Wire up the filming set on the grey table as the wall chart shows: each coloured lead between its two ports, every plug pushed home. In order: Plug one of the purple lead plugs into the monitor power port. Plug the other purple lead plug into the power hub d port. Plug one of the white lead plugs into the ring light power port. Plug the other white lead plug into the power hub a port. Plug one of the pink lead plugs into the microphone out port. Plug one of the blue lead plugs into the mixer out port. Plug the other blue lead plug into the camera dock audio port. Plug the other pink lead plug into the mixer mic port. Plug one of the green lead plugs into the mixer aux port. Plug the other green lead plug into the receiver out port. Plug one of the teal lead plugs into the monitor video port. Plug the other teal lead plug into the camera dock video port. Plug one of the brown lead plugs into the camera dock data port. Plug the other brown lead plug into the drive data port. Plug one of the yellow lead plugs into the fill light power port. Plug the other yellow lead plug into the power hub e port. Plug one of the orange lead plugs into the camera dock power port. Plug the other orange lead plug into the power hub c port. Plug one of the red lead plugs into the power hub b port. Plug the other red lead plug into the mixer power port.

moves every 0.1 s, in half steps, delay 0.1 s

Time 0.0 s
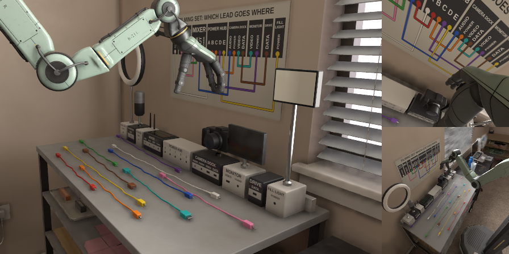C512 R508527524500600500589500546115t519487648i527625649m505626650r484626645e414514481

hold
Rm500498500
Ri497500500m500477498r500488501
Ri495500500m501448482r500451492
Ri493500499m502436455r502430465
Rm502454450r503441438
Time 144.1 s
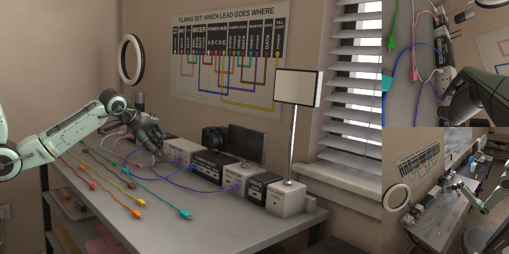C512 R476585537556583496519491598006t519538649i521574650m508553590r487548579e375574470

R469500521500534500500
R469502519497534499500
R467504520497534499500
R466506522498534501500
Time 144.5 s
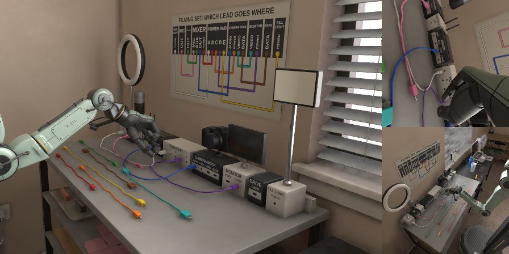C512 R468585541553582479547492588006t519538649i521574650m508553590r487548579e371575471

R464506523498534501500
R462506524500532500500
R461506522500528500500
R461506520500518500500
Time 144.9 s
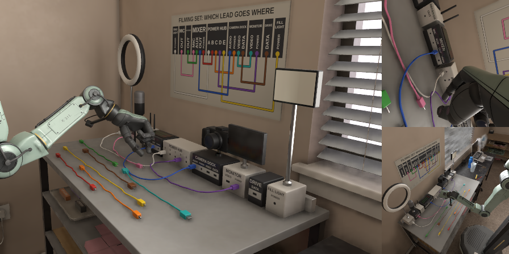C512 R461587545547582467566492575006t519538649i521574650m508553590r487548579e371574475

R466506518
R480504510498502501500
hold
hold
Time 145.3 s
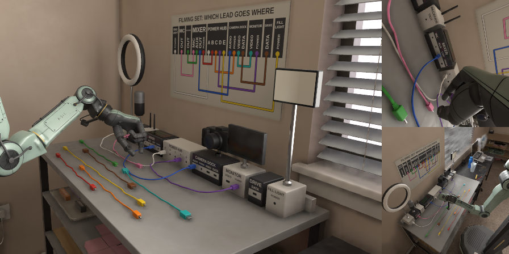C512 R454588549544582463572493569006t519538649i521574650m508553590r487548579e370574477

hold
R506512498
R509526496501498502500
R509534496
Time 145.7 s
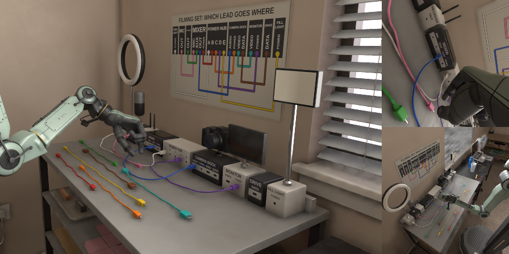C512 R454589549544582463572493569006t519538649i521574650m508553590r487548579e370574477

R507532497
R504528499
R502522499
R499518498
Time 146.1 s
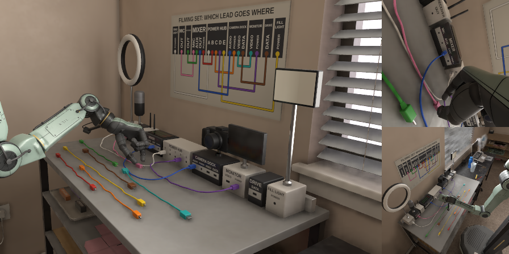C512 R456596548543582463571494570006t519538649i521574650m508553590r487548579e370574475

R500514500
R500506500
R500502500
hold
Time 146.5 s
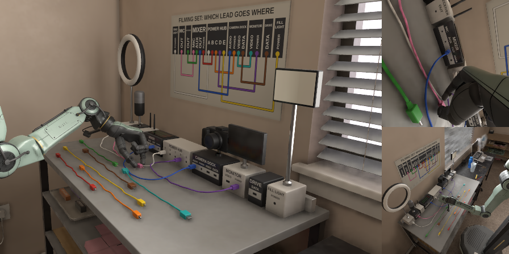C512 R456599548543582463571493570006t519538649i521574650m508553590r487548579e369574474

Rt501500500
Rt501501500i500499500
Rt501505500i500496500
Ri500495500
Rt501505500i501495500
Rt501505500i501494500
Rt501503499i501495498
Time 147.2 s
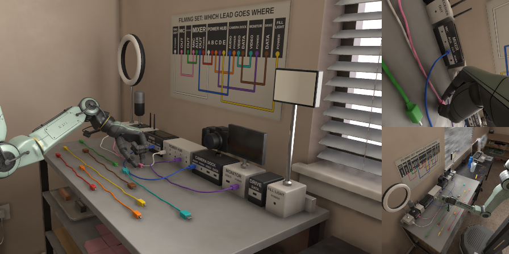C512 R456598548543582464571493570001t519542649i521572651m508553590r487548579e369574474

Rt502510497i502488496m500500497r500500498
Rt502516495i503483494m500499496r500500496
Ri503482494
Rm500500496r500500496
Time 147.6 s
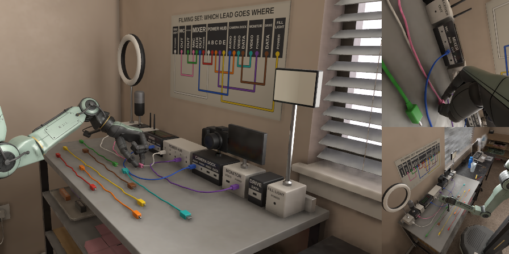C512 R456598548544582464571493570000t519544648i521571651m508552586r487549576e369574474

Rm500500496r500500497
Rm500500496r500500497
Rm500500496r500501497
R499500498
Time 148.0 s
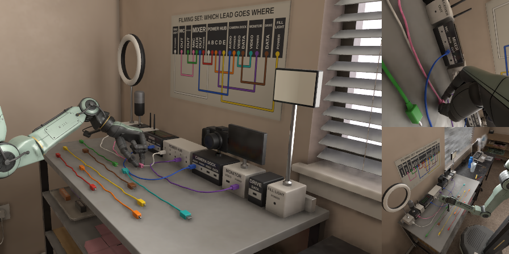C512 R456598548544582464571493570000t519544649i521571651m508552582r487549573e369575474

R499488498m500500496r500501497
R498474501501498502500
R494458511500492500500t501511497i502487497m500501497r499501497
R491452521500484500500t501507498i501491498
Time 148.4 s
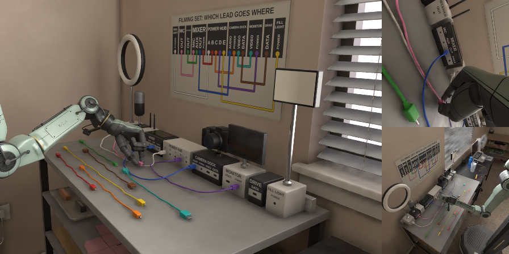C512 R456596548543583464571493570000t519544649i521570650m508552578r487550569e369574475

R485454527500476500500r499501499
R481462529502470499500t502509498i502490497
R478472530502466499500t502511497i502489496
R476482531500466500500t502512497i502487496r500501500
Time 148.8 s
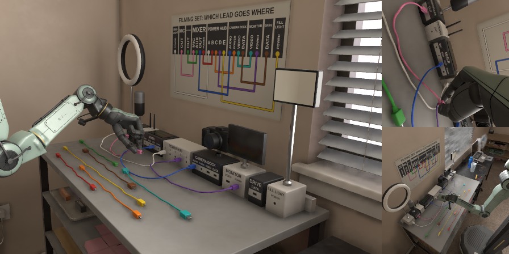C512 R453586554549582473557493582000t519543649i521570651m508553576r486551568e370574476

R474490532501466502500t502514496i502487496
R473496534503466501500t502515495i502485495
R473500534503466501500t502516495i503483494
R473500534503466501500
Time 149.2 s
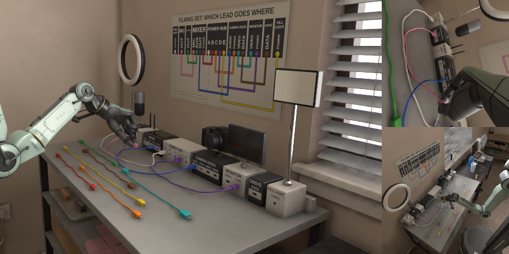C512 R447583563555583489531492595000t519543649i521570651m508553576r486552568e369575474

R472500537503466501500
R472500539503464501500m500501499
R476500537503464501500
R479502534501466502500
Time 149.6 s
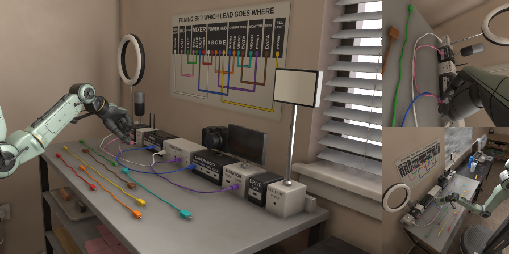C512 R441583571556583503508491599000t518543649i522569651m508554576r486552568e370574474

R483504533501466502500
R487506533501464502500
R493504531503464501500
R499504530503466501500
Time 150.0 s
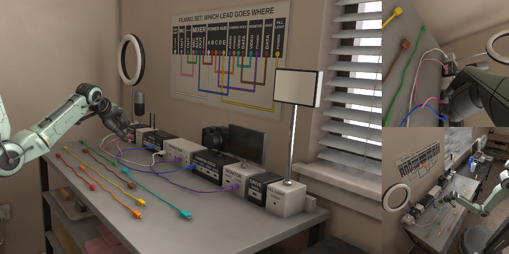C512 R437584581552583520477491597000t518543649i522569651m508554575r486552568e373574478

R507510534501466502500
R513514538501466502500
R522520539501470502500
R529526536501474502500
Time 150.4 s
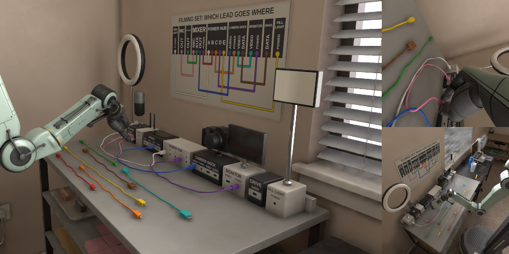C512 R439587589545583533453490588000t518543649i522569651m508554575r486552568e381571485

R531526529501484502500t504516495i502484494
R526522522
R515512511502498499500
Rt504514496i502487496
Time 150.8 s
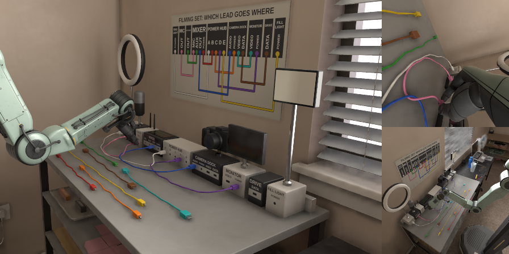C512 R444592595541583538445490583000t518543649i522569651m508554575r486552568e386569489

R500500500t504513496i502488496
Rt504508498i501492498
Rm500499501
Rr500499501
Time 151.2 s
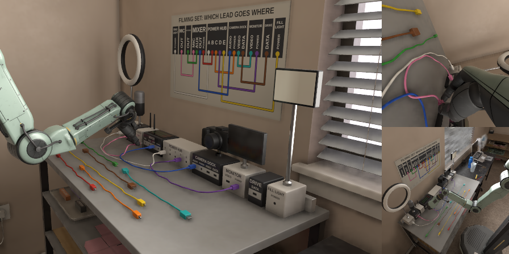C512 R445592595541583539444489582000t519543649i522570651m508554575r486552568e387569489

Rt502509497m500499502
hold
hold
hold
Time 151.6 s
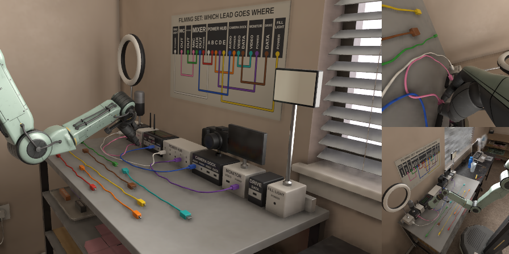C512 R445592595541583539444489582000t520543649i522570651m508553577r486551569e386569489

hold
hold
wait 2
R503500501500498500500t501509498i501491497
R505500502500496500500i501490497
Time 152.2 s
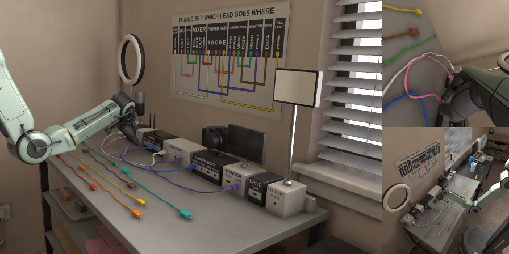C512 R445592595541583539444489582000t520543649i522570651m508553577r486551569e386569489

R506500504500494500500m500501499
R504500505500494500500t502510497r500501499
R503500503500494500500
R505500502500494500500
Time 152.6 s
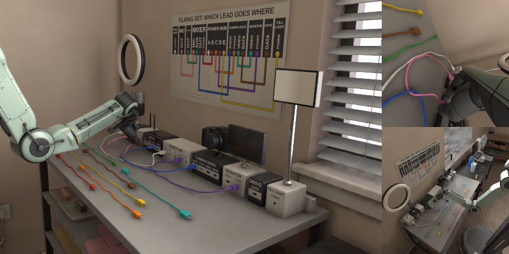C512 R446592596539583540441489580000t519543649i521570651m508554577r486551568e389568491

R509498505
R512498508
R512500508
R509500507
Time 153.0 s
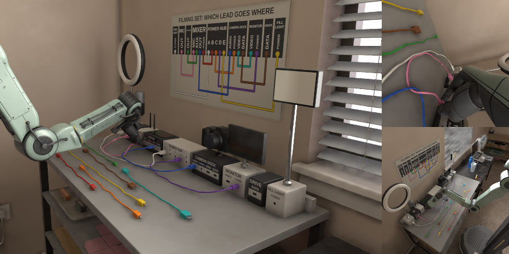C512 R447592597538583541439489578000t519543649i521570651m508554577r486552568e390567492

R506500504t501511497i502490497m500500499
Rt500512496i502488496
Rt500514496i502486495
Rt500516495i502485495
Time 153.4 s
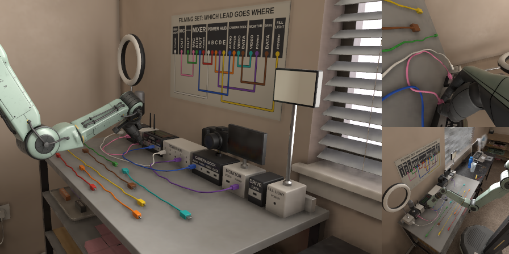C512 R448592598538583541439489578000t520543649i522569651m508554576r486552568e391566493

Rt501517494i503483494
Rt501519494i503482494
hold
Ri503481493
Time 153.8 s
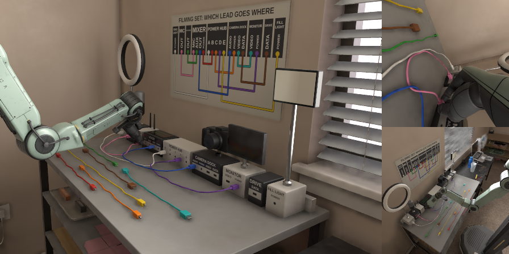C512 R448592598538583541439489578000t520543649i522569651m508554576r486552568e391566493

Ri503481493
hold
R503502503t502527489i504473488
R507502506t503530488i505470487
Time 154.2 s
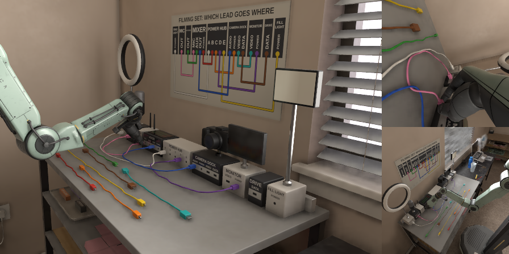C512 R448592598538583541439489578000t520543649i522569651m508554576r486552568e391566493

R510500509t503530487i505470486
R512502508500502500500
R512502508
R513502510501504497500
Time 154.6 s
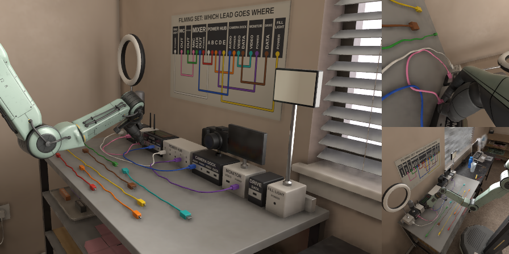C512 R449592599538583541439489579000t520544649i522569651m509554576r486552568e392565494

R515502511
R518502512
R518502512502502499500
hold
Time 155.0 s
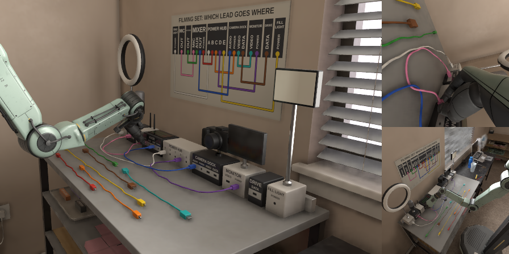C512 R450592600539583540440490580000t521543649i522568651m509554576r486552568e393565495

hold
R509502505t502528489i505473488
R504502500t501524491i504477490
R501500497499498498500t501521493i504479492
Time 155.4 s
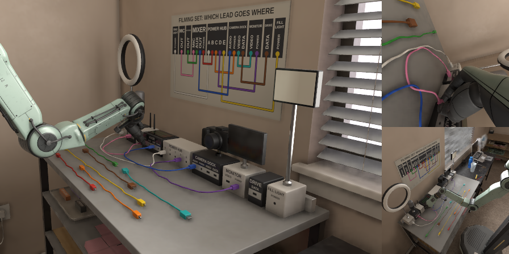C512 R450592600539583540441489580000t521543649i521568650m509554576r486552568e392565494

R497500497t501519494i502481493
Rt501517495i499482494
Rt502514496i501485495
Rt503509498i502490497r500500499
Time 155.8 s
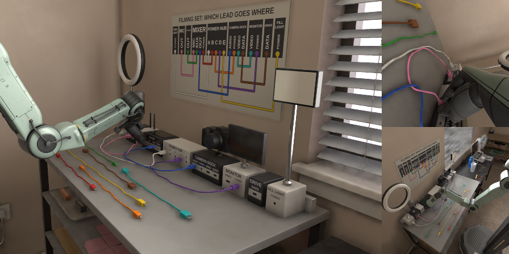C512 R450592599540583540440490579000t519543649i521569651m509554576r486552568e392566494

Rt503507498i502492497m500500501r501500500
Rt502506498i501494498r500500501
R500500500t500502499i500498499r500500501
R503500501t499500500i499500500m500500499
R500498500
R499496498t500499500i500501500
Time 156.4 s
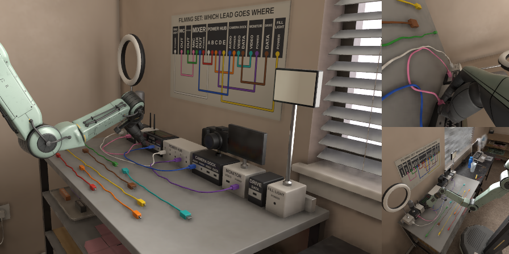C512 R450592599539583540440490579003t519541649i521571651m509554576r486552568e392566494

R497494499
R496490495t500497500i500503500
R491486493t500496500i499505500m500498503r500499503
R488484492t500497500i499504500m500499505r500497507
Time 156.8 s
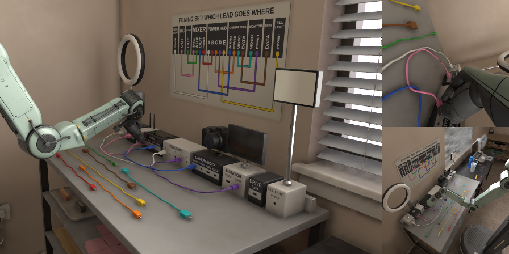C512 R449590599540582540440490579005t519539649i521573651m509554576r486552568e392566494

R487484490t501499499i500501499m499499509r500497508
R487486488m499500508r500498507
R486490482500508500500m500500504r500500504
R489494477500516500500t500501500m500500503r500500503
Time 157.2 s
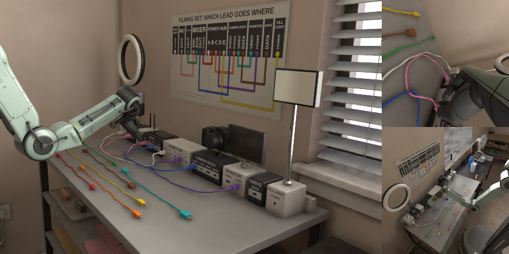C512 R446587596540582540441490580007t519538648i521575650m508552585r486548577e390567492

R486496471500522500500i500499500m500500503
R487494468500528500500
R487494468500534500500m500500503
R486496471500536500500
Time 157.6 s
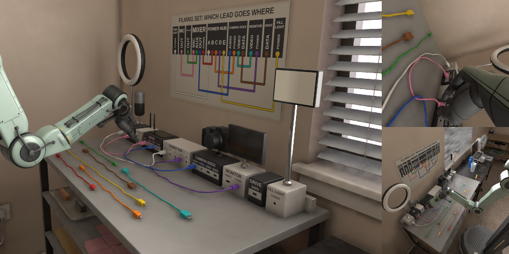C512 R444586589547583532457490590006t519539648i521574650m508552588r486548579e383570486

R487498473497534499500
R490498474497534499500
R490498476499536498500
R489498477499536498500
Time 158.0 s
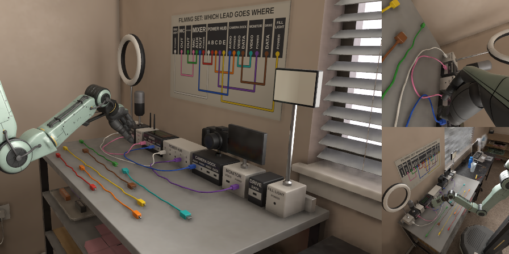C512 R442585582553583517483491598006t519539648i521574650m508552590r486548579e375573480

R489498477500536500500
R491498478498536501500
R491500478497534499500
R491500478497534499500
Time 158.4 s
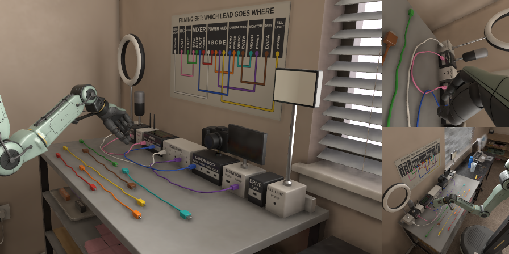C512 R440585576556583501511491599005t519539648i521574650m508552590r486548579e371574477

R491500478498536501500
R491502478498536501500
R493502477497534499500
R493502477497534499500
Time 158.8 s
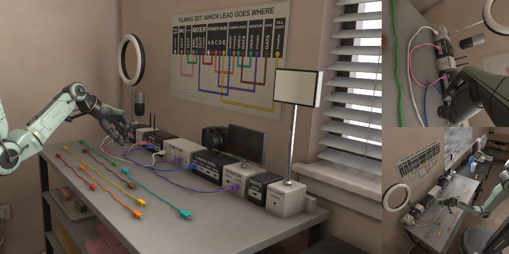C512 R437585570554583484540492591005t519539648i521574650m508552590r486548579e368574478

R492502475500536500500
R492502473500536500500
R490504470498536501500
R489506468496534501500
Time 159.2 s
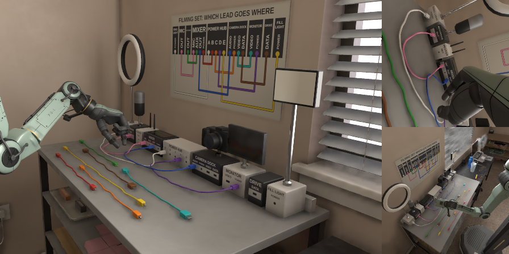C512 R435585564548583472561491579005t519539648i521574650m508552590r486548579e368574479

R491508467496532501500
R490506465498528501500
R490506463498518501500
R489508466498508501500
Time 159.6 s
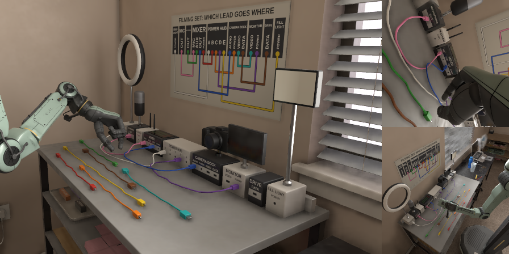C512 R432587555539583461578493562005t519539648i521574650m508552590r486548579e367574480

R492506480
R497502493
hold
hold
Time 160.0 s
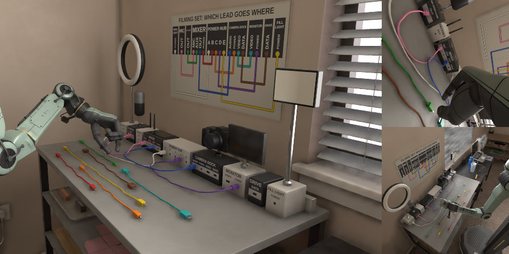C512 R431588552539583460578493562005t519539648i521574650m508552590r486548579e366574478

R503514497
R506528493
R508532493497500499500
R507530495
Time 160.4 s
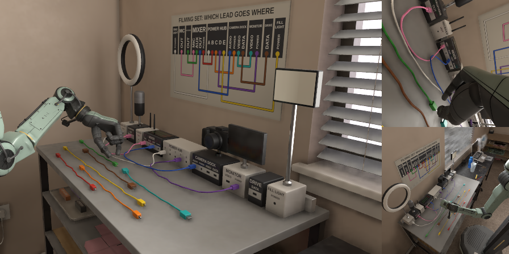C512 R433593551539582459578494562005t519539648i521574650m508552590r486548579e366575475

R503528497
R501524497
R499518498
R500512500
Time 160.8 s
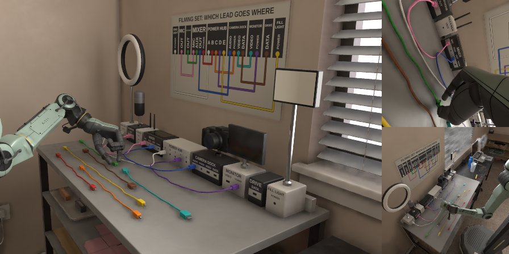C512 R433598550539582458578494562005t519539648i521574650m508552590r486548579e365575473

R500506500
R500502500
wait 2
Rt501502500i500497500
Rt501504500i500495500
